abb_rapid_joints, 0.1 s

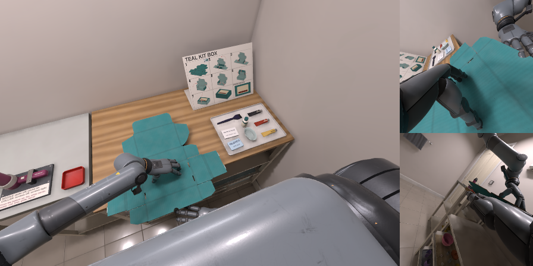R joints -26 24 -49 71 -23 33 11, 193 -34 767, 25 45 -86, 43 74 51, 28, tips 58 103 74, 33 142 97, 6 152 101, -22 144 97. L joints 30 43 -73 102 62 -38 -33, 397 28 880, 0 0 -100, -2 100 0, 96, tips 17 13 122, 29 -105 124, 6 -107 124, -18 -107 121. Torso joints 871. Base. Camera 115 -26 1612, 51 -20 -84, -36 -93 0
T_ROB_R: MoveAbsJ [-26.4,24.4,-49.0,71.0,-22.5,33.2,10.8], vmax, fine, tool0;
T_ROB_R: g_MoveTo 27.7;
T_ROB_R: Set_thumb [57.6,103.2,73.9];
T_ROB_R: Set_index [33.3,142.3,96.5];
T_ROB_R: Set_middle [5.6,152.5,101.1];
T_ROB_R: Set_ring [-21.9,144.1,96.9];
T_ROB_L: MoveAbsJ [30.0,43.4,-73.3,102.4,62.4,-37.8,-33.0], vmax, fine, tool0;
T_ROB_L: g_MoveTo 96.0;
T_ROB_L: Set_thumb [17.2,13.0,121.8];
T_ROB_L: Set_index [29.0,-105.1,123.8];
T_ROB_L: Set_middle [5.6,-106.7,124.2];
T_ROB_L: Set_ring [-18.0,-106.6,121.1];
Set_torso [870.7];
Set_base [0.0,0.0,0.0];

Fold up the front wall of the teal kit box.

T_ROB_R: MoveAbsJ [-26.3,24.4,-49.0,71.0,-22.5,33.2,10.9], vmax, fine, tool0;
T_ROB_R: Set_index [33.2,142.0,96.4];
T_ROB_R: Set_ring [-22.0,144.3,96.3];
T_ROB_L: MoveAbsJ [29.6,41.8,-74.0,99.5,62.9,-36.4,-34.8], vmax, fine, tool0;
T_ROB_L: Set_thumb [17.0,13.8,121.9];
T_ROB_L: Set_index [29.2,-105.9,123.5];
T_ROB_L: Set_middle [5.6,-107.2,124.6];
T_ROB_L: Set_ring [-18.1,-106.6,121.1];
